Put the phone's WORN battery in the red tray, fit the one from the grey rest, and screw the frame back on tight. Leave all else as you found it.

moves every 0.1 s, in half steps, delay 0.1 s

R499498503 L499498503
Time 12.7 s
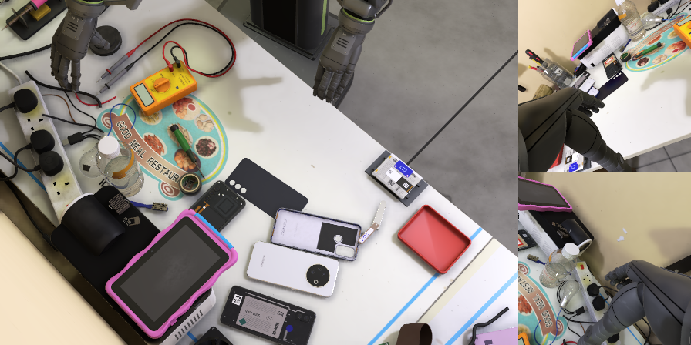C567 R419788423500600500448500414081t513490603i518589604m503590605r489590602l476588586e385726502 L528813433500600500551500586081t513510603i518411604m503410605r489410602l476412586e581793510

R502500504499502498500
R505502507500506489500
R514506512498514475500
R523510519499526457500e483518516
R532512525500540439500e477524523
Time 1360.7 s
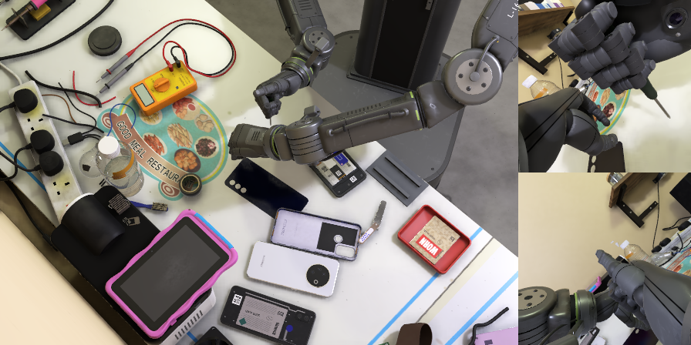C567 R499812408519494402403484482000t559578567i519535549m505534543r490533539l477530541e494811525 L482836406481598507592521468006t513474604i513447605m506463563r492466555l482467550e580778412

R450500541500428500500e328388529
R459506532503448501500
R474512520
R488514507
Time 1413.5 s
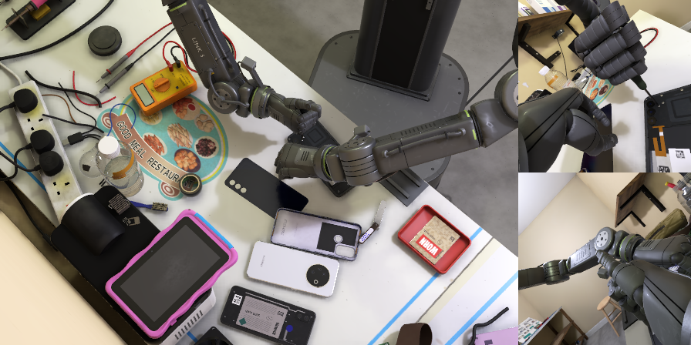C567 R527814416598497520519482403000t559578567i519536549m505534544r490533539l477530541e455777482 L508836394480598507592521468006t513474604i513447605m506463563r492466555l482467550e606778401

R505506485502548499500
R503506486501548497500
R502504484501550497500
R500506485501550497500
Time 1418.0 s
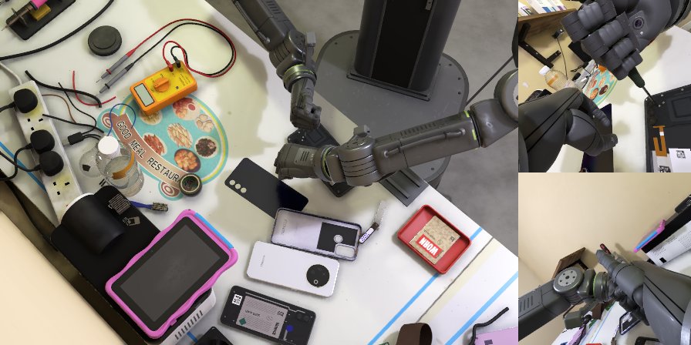C567 R528811406587493451450481415000t559578567i519536549m505534543r490533539l477530541e461792501 L508836394480598507592521468006t513474604i513447605m506463563r492466555l482467550e606778401

R487508551504368505500
R484510550505372507500
R487510536506406508500
R493508520
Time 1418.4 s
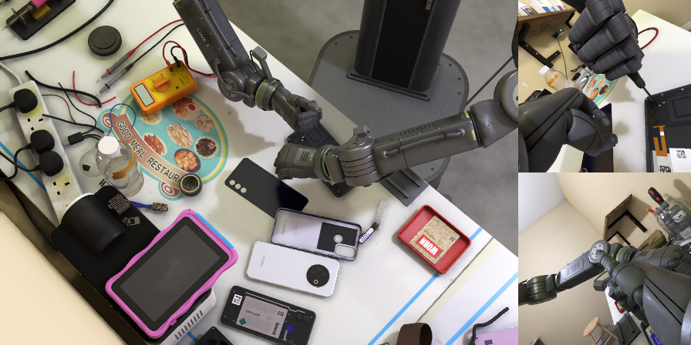C567 R527812416598494521519481404000t559578567i519536549m505534543r490533539l477530541e455776480 L508836394480598507592521468006t513474604i513447605m506463563r492466555l482467550e606778401

R498504510502480504500
R502502504
R503504503
R503504501
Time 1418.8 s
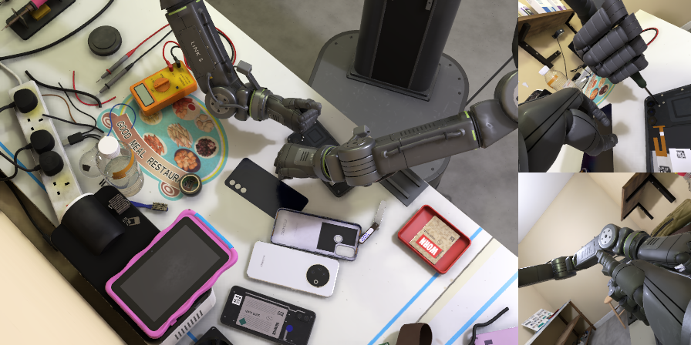C567 R526814418594495535533483407000t559578567i519536549m505534543r490533539l477530541e456776477 L508836394480598507592521468006t513474604i513447605m506463563r492466555l482467550e606778401

hold
hold
R501502502
hold
R498504501
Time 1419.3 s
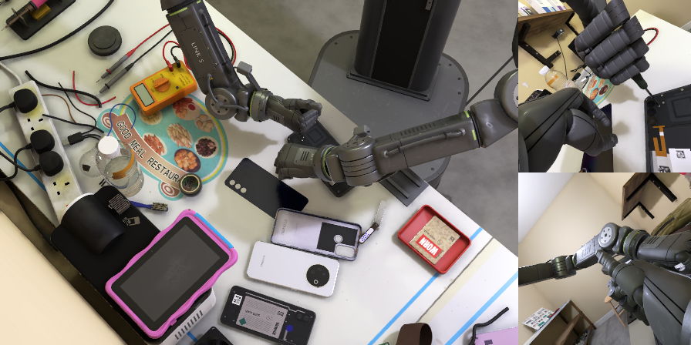C567 R526814418594496535534483407000t559578567i519536549m505534544r490533539l477530541e456776477 L508836394480598507592521468006t513474604i513447605m506463563r492466555l482467550e606778401

R500506500500502500500
R501506497500510500500
R502506495500520500500
R505504491502530499500
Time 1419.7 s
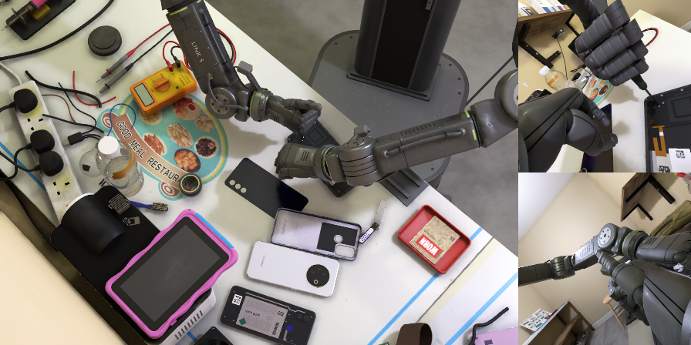C567 R526814418595496531529482406000t559578567i519536549m505534544r490533539l477530541e456776478 L508836394480598507592521468006t513474604i513447605m506463563r492466555l482467550e606778401

R506504489502540499500
R505504487502544499500
R503504486501548497500
R503504486501548497500
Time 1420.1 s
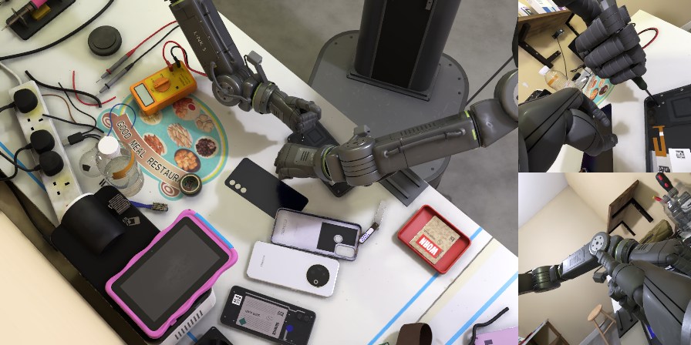C567 R527814414600497507506483402000t559578567i519536549m505534544r490533539l477530541e454779486 L508836394480598507592521468006t513474604i513447605m506463563r492466555l482467550e606778401

R502504484501548497500
R500506485502548499500
R500504485501550497500
R500504485499550498500
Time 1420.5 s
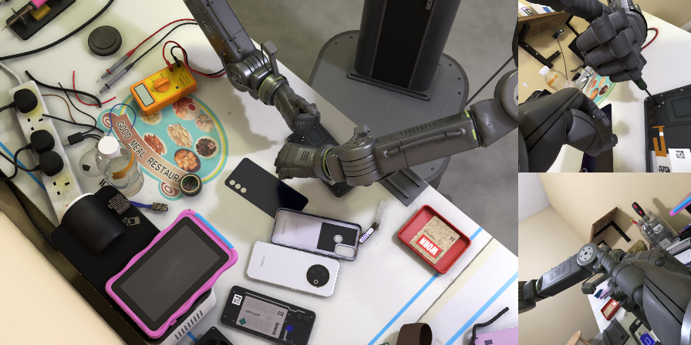C567 R527814411598496479478483404000t559578567i519536549m505534544r490533539l477530541e456785495 L508836394480598507592521468006t513474604i513447605m506463563r492466555l482467550e606778401

R498504486499550498500e538554554
R496504484499550498500
R496504484501550497500
R494504485501550497500
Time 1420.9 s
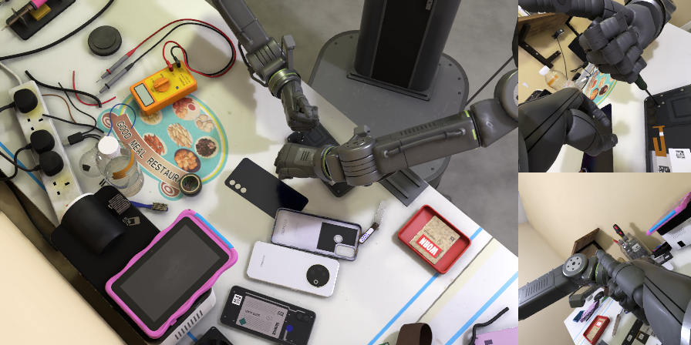C567 R527814407587496452452483414000t559578567i519536549m505534544r490533539l477530541e464794505 L508836394480598507592521468006t513474604i513447605m506463563r492466555l482467550e606778401

R494504485500552500500
R492504486499554498500
R490504487499554498500e594562539
R488504488499554498500e594554528
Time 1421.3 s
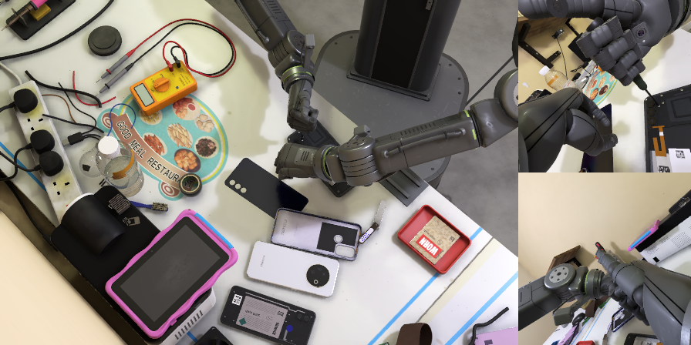C567 R525814403569496428428483433000t559578567i519536549m505534544r490533539l477530541e478805514 L508836394480598507592521468006t513474604i513447605m506463563r492466555l482467550e606778401

R486504488499556498500e594548517
R485504491499556498500
R485504491499556498500
R484504492499556498500
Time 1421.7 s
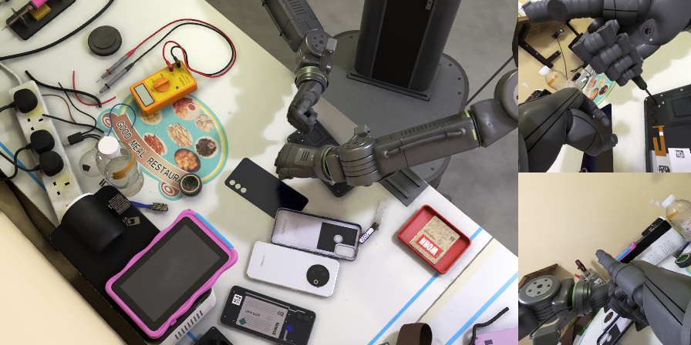C567 R521814400543496410411483459000t559578567i519536549m505534544r490533539l477530541e494813516 L508836394480598507592521468006t513474604i513447605m506463563r492466555l482467550e606778401

R484504494499554498500
R482504494499554498500
R483504496500554500500e573518467
R484504498500556500500e559514456
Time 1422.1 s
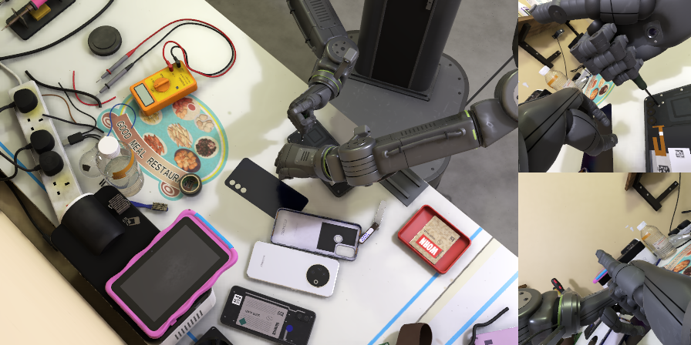C567 R517814399512496401402483488000t559578567i519536549m505534544r490533539l477530541e509817513 L508836394480598507592521468006t513474604i513447605m506463563r492466555l482467550e606778401

R482504499499556498500e558512452
R483504501497556499500e574508454
R483504501497554499500e582504457
R486504504498546501500e570500460
